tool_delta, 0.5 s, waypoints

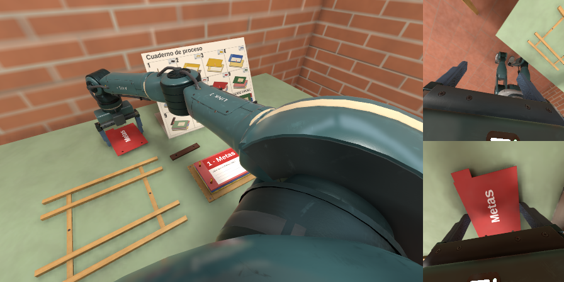R -320 446 509, 1 100 1, 78 -1 62, 109. L -390 144 -149, 0 100 0, 59 0 81, 110. Base. Head -54 43. Camera 465, 0 68 73, 100 0 0

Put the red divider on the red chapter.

R497501439501500502495 L500500500 B500500500
